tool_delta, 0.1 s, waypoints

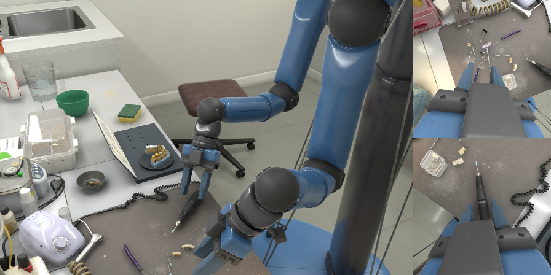R -40 670 789, -22 82 -52, -92 0 38, 42. L -12 596 496, -57 82 1, 2 0 100, 40. Base. Camera 716, 0 53 85, 100 1 0

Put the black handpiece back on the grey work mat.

R519501452500500502500 L500500500 B500500500
